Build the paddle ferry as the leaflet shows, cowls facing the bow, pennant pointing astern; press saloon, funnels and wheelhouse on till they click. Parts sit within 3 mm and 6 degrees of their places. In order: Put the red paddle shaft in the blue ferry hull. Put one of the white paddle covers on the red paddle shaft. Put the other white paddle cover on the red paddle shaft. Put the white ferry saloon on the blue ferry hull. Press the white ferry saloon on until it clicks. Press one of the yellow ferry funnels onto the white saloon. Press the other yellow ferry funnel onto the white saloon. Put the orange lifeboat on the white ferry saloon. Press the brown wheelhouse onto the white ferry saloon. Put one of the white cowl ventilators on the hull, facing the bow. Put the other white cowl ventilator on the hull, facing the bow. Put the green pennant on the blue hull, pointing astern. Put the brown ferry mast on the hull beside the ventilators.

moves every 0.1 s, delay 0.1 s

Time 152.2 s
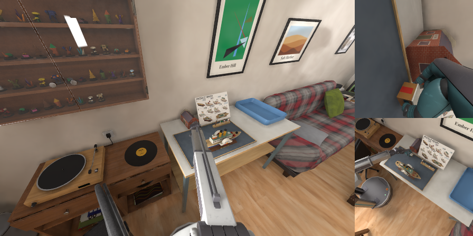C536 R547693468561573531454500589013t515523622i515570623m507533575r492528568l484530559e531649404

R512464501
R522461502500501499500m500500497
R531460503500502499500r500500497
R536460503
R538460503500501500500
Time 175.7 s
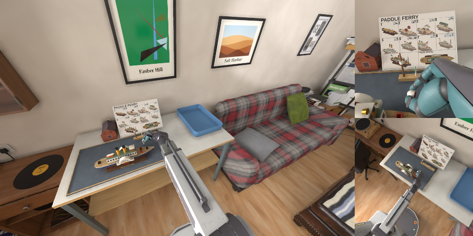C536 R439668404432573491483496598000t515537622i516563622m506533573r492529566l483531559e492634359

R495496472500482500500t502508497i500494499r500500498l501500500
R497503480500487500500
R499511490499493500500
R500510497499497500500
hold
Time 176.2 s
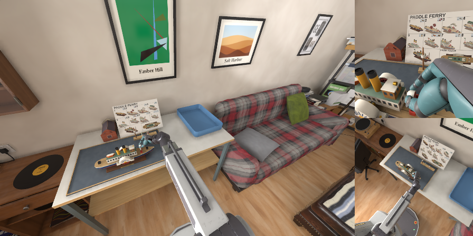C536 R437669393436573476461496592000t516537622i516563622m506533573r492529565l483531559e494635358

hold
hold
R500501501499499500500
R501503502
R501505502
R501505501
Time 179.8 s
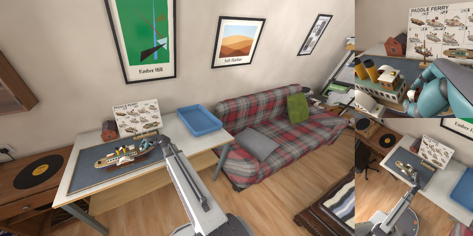C536 R438675393436573475460497592007t515528622i515567623m507534583r492530575l482532567e494640359

Rm500501503r500501502l500501502
Rm500502504l500501502
R503494501r500501502
R507485503
R511481510500501500500l501500502
R513482521500503500500
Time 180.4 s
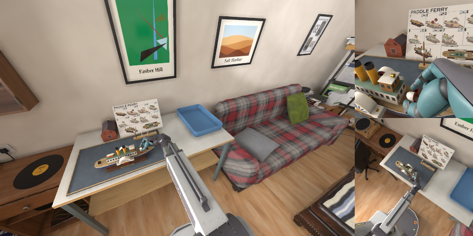C536 R439671394436573475460497592008t515528622i515567623m507536587r492531578l482533569e496636360

R512490533499506500500
R509502543500510500500
R507506546500512499500
R506499541500511499500
R505494537500511499500
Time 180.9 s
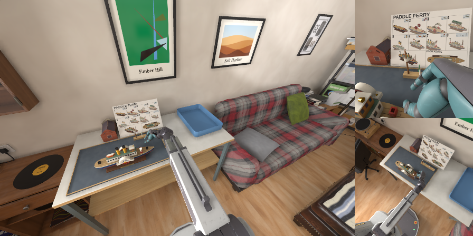C536 R444669414434573484474498597008t515528622i515567623m507536587r492531579l482532571e496634374

R504495536501512499500
R504501536501512499500
R504508533500511499500
R504516532500510499500
R504522534500510499500
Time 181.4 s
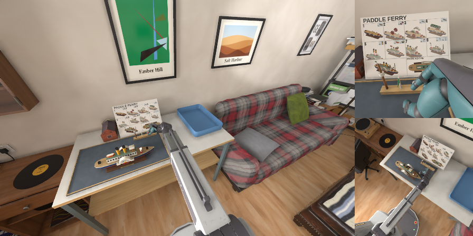C536 R446669432433574497494498600008t515528622i515567623m507536587r492531579l482532571e493636384

R505525535500510499500
R505526535500509499500
R504523530500507499500
R503517522501505500500
R502511513501503500500
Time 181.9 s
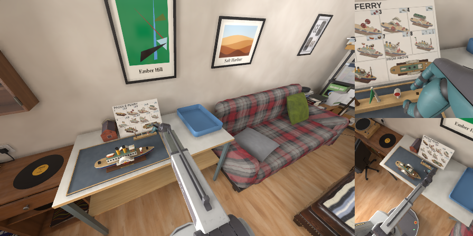C536 R448682450434575507508498600008t515528622i515567623m507536587r492531579l482532571e490646396

hold
R501500502
hold
hold
R494504501499501499500
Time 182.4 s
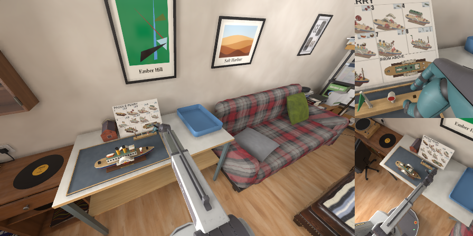C536 R449684452435575509510498599008t515528622i515567623m507536587r492531579l482532571e490647397

R487509501498502499500
R483513502498502499500
R482514502498501499500
R483513502499501499500
R485512502
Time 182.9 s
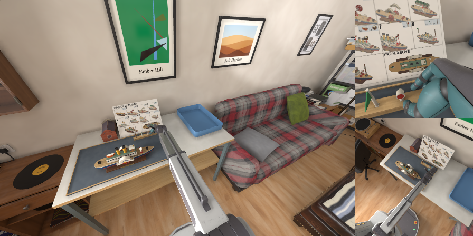C536 R440690453436577508513500599008t515528622i515567623m507536587r492531579l482532571e481651398

R488510502
R492507502
R496503501
hold
R500500500
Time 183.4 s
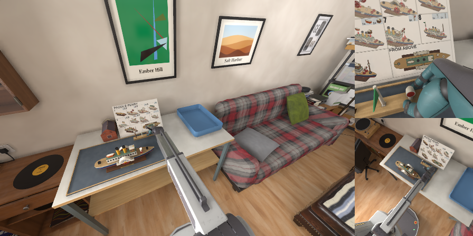C536 R436693453436577508513500599008t515528622i515567623m507536587r492531579l482532571e478654399

Rt500502500i500497500
Rt500505500i501494499
hold
Rt499504500
Rt500504500i500502500
Rt499504500
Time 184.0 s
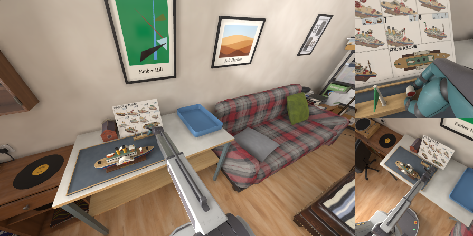C536 R436693453436577508513500599000t515534622i516562622m507536587r492531579l482532571e477654399

Rt500504500i499503501
Rt500504500i499503501
Rt500504500i499501500
Rt500499500i500498500
Rt500499500
hold
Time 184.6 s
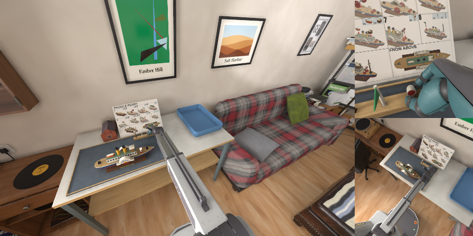C536 R436693453436577508513500599000t515537622i515564622m507536587r492531579l482532571e477654399

Ri500498500
Ri500496499
Ri501495499
hold
Rt501503499i500504501m500500499
Rt501508497i500499500m500499497r500499497l500500498
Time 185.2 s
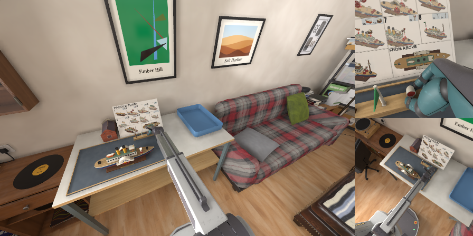C536 R436693453436577508513500599000t515536622i516561622m507536587r492531579l482532571e477654399

Rt501508497m500498496r500499496l501499496
Rt501509497i501494499m500498496r500499496
Ri501494499m500498496r500499496l502499496
Rt501509498m500498496r500499496l501499496
Rm500498496r500499496
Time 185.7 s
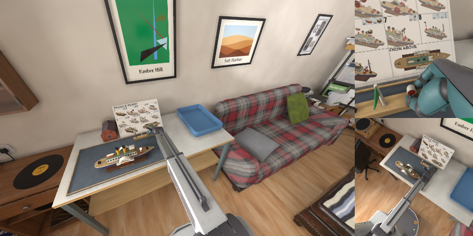C536 R436693453436577508513500599000t515539622i516561622m506534582r492530574l483531565e477654399

R501498501t501509497m500499496r500499496l501500496
R501492500m500499496r500499496
R500485500m500499496r500499496l501500497
R500475499500498500500m500499496r500500496l500500498
R500469496500496500500m500499496
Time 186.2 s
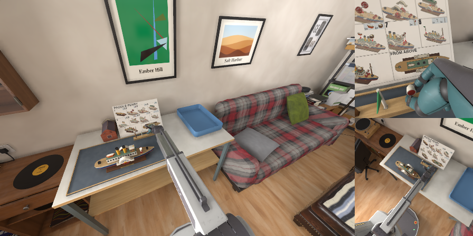C536 R436687453436577508512500599000t515539622i516561622m506533577r492528568l484531560e478648399

R500473489500490500500
R500481482500484500500m501500497r500500497
R500486479500481501500
R500487478500480501500
R499488478500480500500
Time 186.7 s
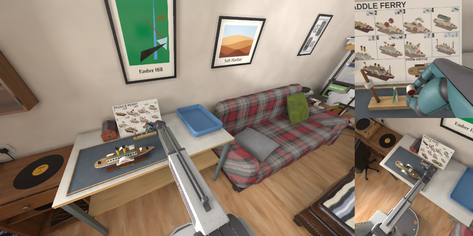C536 R436676443437577491485500599000t515539622i516561622m507533573r492529566l483531559e484639398

R499489479500481500500
R500491482500481501500
R500492483500481501500
R499494485500483501500
R499496486500484500500
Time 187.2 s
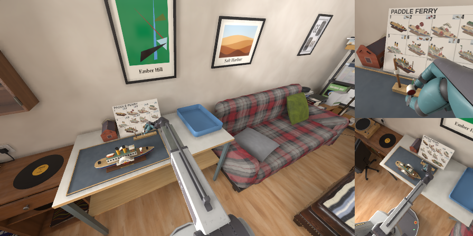C536 R435671432443577471453498588000t515539622i516561622m507533573r492529566l483531559e488635400

R499498486500483500500
R499499485500481501500
R499501485499480501500
R499503485499481500500
R498504484500481500500
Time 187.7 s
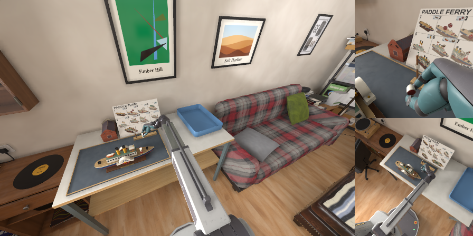C536 R435671423455577454427498568000t515539622i516561622m507533573r492529566l483531559e488636406

R498504483500480500500
R498502482500480501500
R498500481500481501500
R498498478499481500500
R498496476499481500500
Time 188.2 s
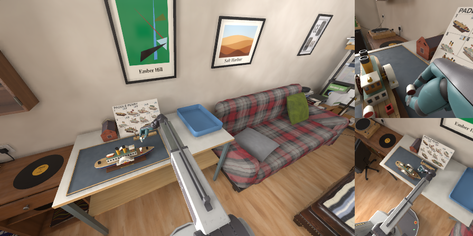C536 R434672412474577442408497538000t515539622i516561622m507533573r492529566l483531559e483636410

R498494475500481500500
R498495477500482501500
R499503484499488500500
R499511492499493500500
R500509497
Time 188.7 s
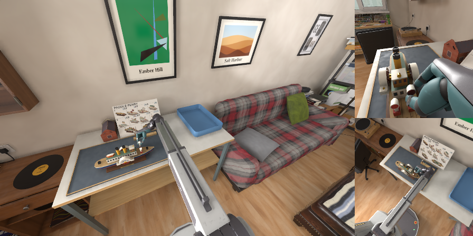C536 R434673402489577437401497513000t515539622i516561622m507533573r492529566l483531559e477637410

hold
hold
hold
R500501501
R500503502500498501500
R501504502
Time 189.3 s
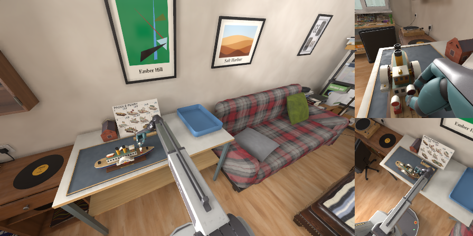C536 R434674402490577437401496511000t515539622i516561622m507533573r492529566l483531559e476639410

R501504502500499501500
R501504501
R501504501
R501504501
R500504500
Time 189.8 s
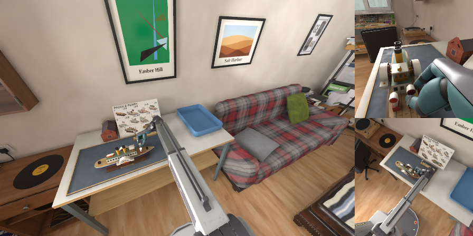C536 R434676402490577437401495510000t516539622i516561622m507533573r492529566l483531559e477641411

R501500501
R501497501
hold
R500500500
hold
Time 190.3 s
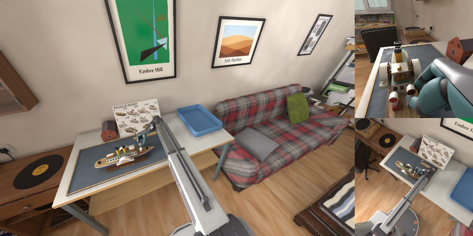C536 R434676402490577437401495510000t516539622i516561622m507533573r492529566l483531559e477641411

hold
R500496500
R500494500
R501495501
R501498501
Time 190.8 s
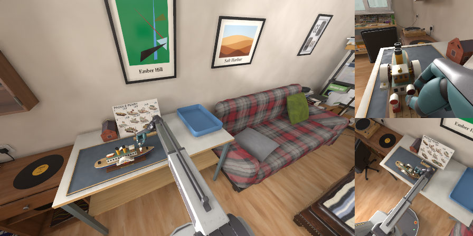C536 R434675402490577437401495510000t515539622i516561622m507533573r492529566l483531559e476640411

hold
hold
R501500501500499501500
R501501501499498502500
R501502501499498502500
R500503500499499501500
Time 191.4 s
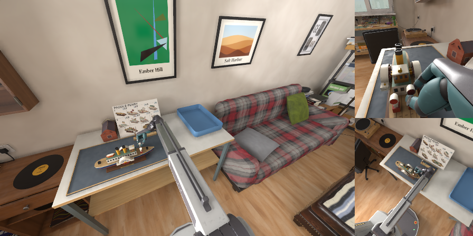C536 R434675402490576436401493508000t515539622i516561622m507533573r492529566l483531559e477640412

R500504500
R501504500
R501504500
R500499500
hold
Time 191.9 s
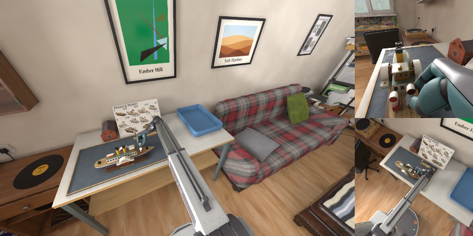C536 R433676402490576436401493508000t516540622i516561622m507533573r492529566l483531559e476642412

hold
R501500501
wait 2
R501498500
R501496500
Rt500507498i500496499r499501498
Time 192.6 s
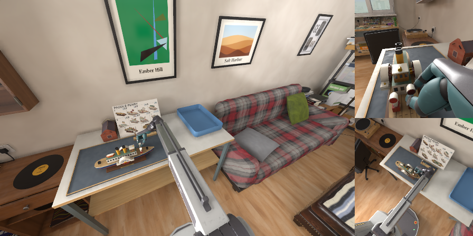C536 R434675402490576436401493508000t515540622i516561622m507533573r492529566l483531559e476641412

Rt500505498i500498499m499500501r499501500l501500502
Rm499500503r499501502l501500503
Rm500500504l501500504
Rr500500501
R501501501
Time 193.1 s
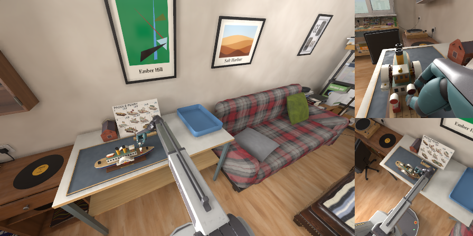C536 R434675402490576436401493508000t515540622i516562622m507533576r492530569l483531561e476640412

R501502502501501499500
R501502501
R500502500i500496499m500501502r499500500l500501502
R500503500
R501503501
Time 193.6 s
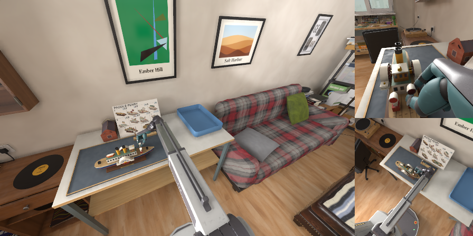C536 R434676402490576436401494509000t515540621i516562622m507533576r492529570l483531562e476641412

R501504501
R501505501
R500505500
R501505500
R501506501
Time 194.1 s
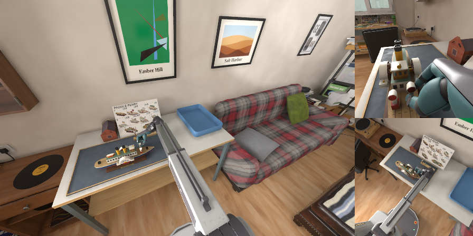C536 R434678402490576436401494509000t516540621i516562622m507534577r491530571l482531563e476643412

R500505501
Rt499503499r500500499
hold
hold
hold
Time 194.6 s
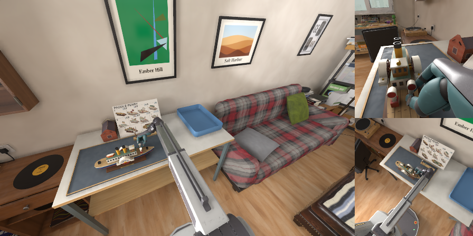C536 R434680402490576436401494509000t515540621i516562622m507534577r491530571l482531563e476644412

hold
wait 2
R500496500
R500492500
R500493501
hold
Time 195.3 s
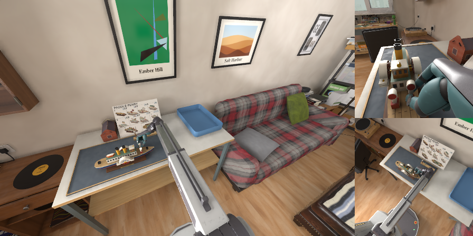C536 R434678402490577436401494509000t515540621i516562622m507534577r491530571l482531563e476643411

hold
R501500500
hold
hold
R501500500500498500500
R501499500500495500500
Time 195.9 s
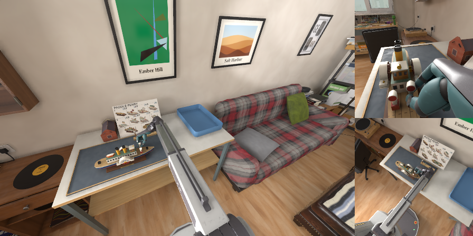C536 R434678402490577436400494508000t515540621i516562622m507534577r491530571l482531563e476642412

R501499500499494499500
R501501500499495499500
R501503500
R501503500
R500503500
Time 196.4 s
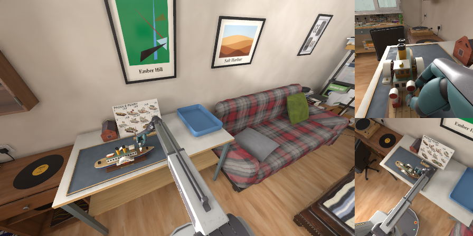C536 R434678402496576435400495501000t515540621i516562622m507534577r491530571l482531563e474643414

R500503501
R501503501
R501504501
R501505500t500504499
R500505500
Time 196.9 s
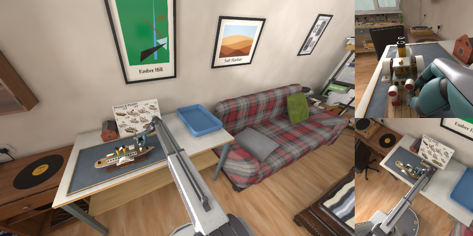C536 R434680402495576435400495501000t515541621i516561622m507534577r491530571l482531563e474645414

R500505500
R500499500
hold
R500500500
Rt499504499i501497500
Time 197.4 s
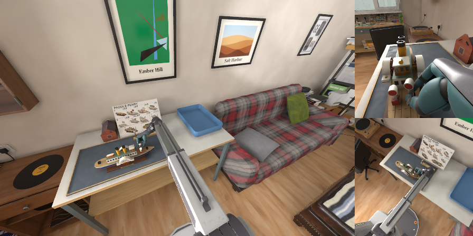C536 R434680402496576435400495501000t516541621i516561622m507534577r491530571l482531563e474645414

Rr500500498
hold
R500499500t498506498i500495499m500499500l501500500
R500497500t499507498i501494499m500499499r500500497
R501495500t499505498i500496499l501500499
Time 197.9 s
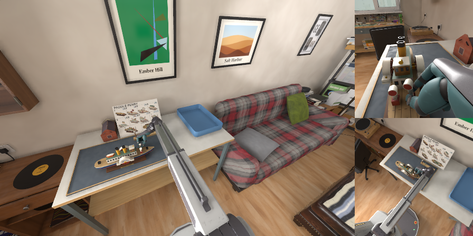C536 R434680402495576435400495501000t515540622i516560622m507534577r492530570l483531562e474644414

Ri500497499r500500498l501500501
R501498501t500506498m500500501r500500499
hold
hold
R500490500
R502482502
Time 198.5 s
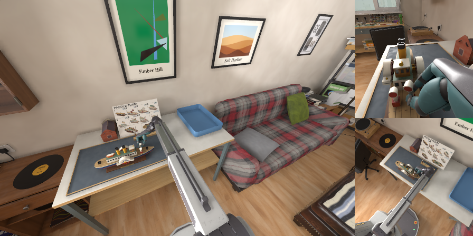C536 R434679402495576435400495501000t515540622i516560622m507534577r492530570l483531562e474642414

R510486509500505498500
R518496518500511497500
R521500521500514496500
R521499521500514496500
R519495518499513496500
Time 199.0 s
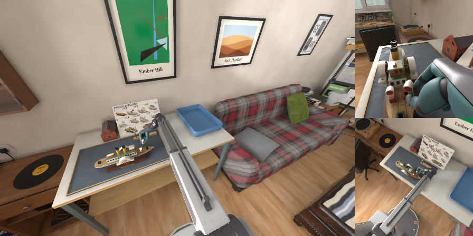C536 R440674409489576436401500517000t515540622i516560622m507534577r492530570l483531562e484638416

R517493516499513496500
R517503516499514496500
R519516518499515496500
R521529520499515496500
R521537520499514496500
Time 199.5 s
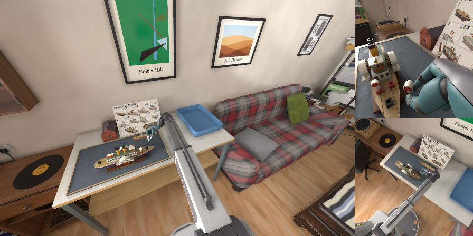C536 R450677418478576439410508542000t515540622i516560622m507534577r492530570l483531562e496640416

R519539518499511496500
R515537515499508497500t501507497
R509529509500505499500t501509497i501495499m500499499r500500498l501500500
R503519503i501494499m500499498r500500497
R501510500i501495499m500499497l501500499
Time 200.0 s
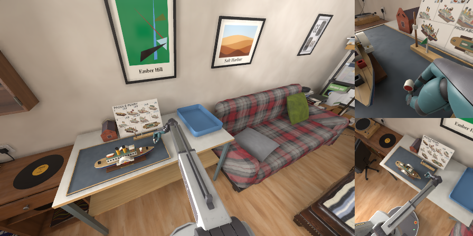C536 R457695426472576441418512555000t515541622i516560622m507534577r492530570l483531562e502654418

R501503500500500499500t500506498i500497499m500499499l501500500
Rm500500501r500500499l500500501
Rl500500502
Rr499500501
R500502501
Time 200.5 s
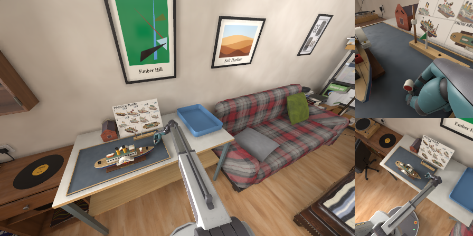C536 R457697426472576441418513556000t515541622i516560622m507534577r492530569l483531562e502654418

R500504501
hold
R500502500
R500502500
R500500500
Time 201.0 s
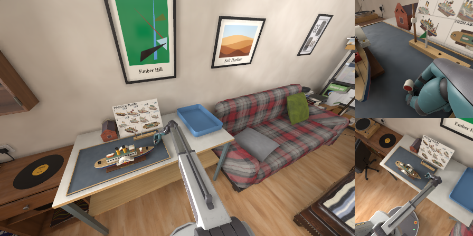C536 R457698426472576442418513556000t515541622i516560622m507534577r491530570l482531562e501656418

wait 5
Rm500500501l501501502
Rt500503499i500499500l500500501
Rt500499500i500501500m500500499l500500499
Rm500500499l500500499
Ri500501500
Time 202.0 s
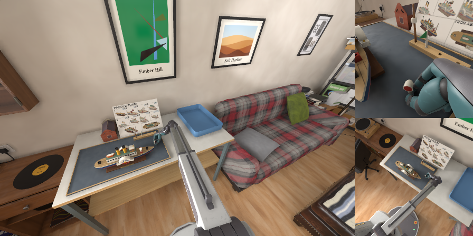C536 R457698426472576442418513556000t515539622i516561622m507534577r491530570l482531562e501655418

Rt500499499i500502500
Rt500499500
Rt500494500i499507501m500500502r500500501l501500501
Rt500489500i498511501m500501506r500501503l500501502
Rt500488500i498515501m500501507l500502504
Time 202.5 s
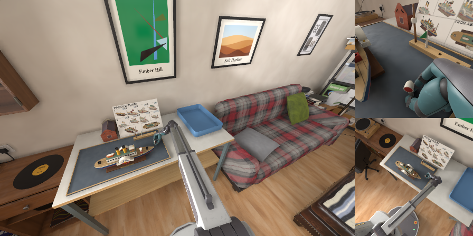C536 R457698426472576442418513555000t515534622i516563622m507534579r491530571l482531562e501655418

Ri498516500m500502507r500501503l500502504
Ri499515500r500501503l501500506
Ri499514499m500501503r500501503l500500505
Ri499513499r500501503l500500504
Rr500500502
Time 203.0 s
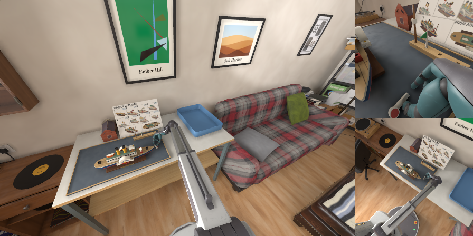C536 R457698426472576442418513555014t515526622i516572622m507536586r491532577l482532569e501655418

Ri498510500
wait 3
Ri498508501
hold
Ri498507500
hold
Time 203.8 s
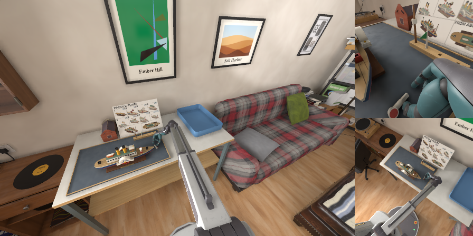C536 R457697426472576442418512555014t515525622i515573623m507536586r491531578l482532570e501655418

R502495504
R505485508i498507500
R504481508503497499500i500499500
R502483505508492497500i501498500
R500488501511488496500t500501500i501495500
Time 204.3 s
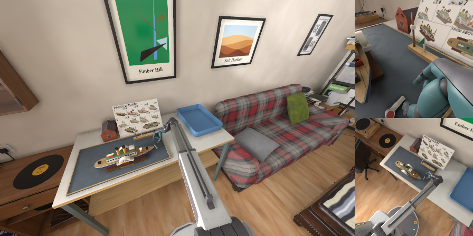C536 R458691428477580445415511552017t515525622i514578623m507536586r491531578l482532570e501648420

R498492499512487496500i501494500
R497495498512487496500
R498496497513487496500i500496500
R498496497513486496500i500497500
R498496497512486496500t500501500i500497500
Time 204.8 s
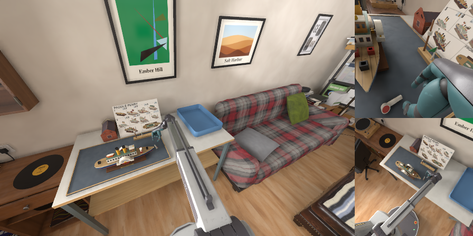C536 R458688428495592462406508532013t515526622i515571623m507536586r491531578l482532570e495641417

R498497497512486497500t500502499i500499500
R498497497513486499500t501507498i501496499m500499498r500499497l501500498
R498497497512485500500t500501500i500499500m499500501r500500499l501500501
R498498497511485500500
R499499497511485501500t500502500i500497500m500499498r500500498l501500499
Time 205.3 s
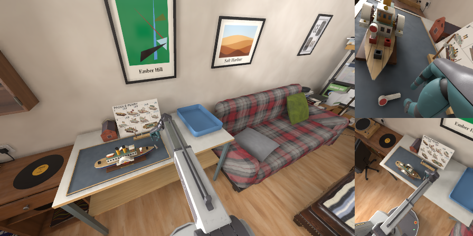C536 R457687427505598481401506510007t515530621i516568623m506536586r491531577l482532569e491637414

R499500497510484501500t500499500i500502500m500501500r500500501l500501501
R500500497508484502500i500501500m500500501
R500501498507486502500t500503500i500498500m500500501r500499500l500500501
R500501498506486503500t500499500i499501500m500500501r499500500l500500501
R499501498505485503500t500500501i500501500r500500499
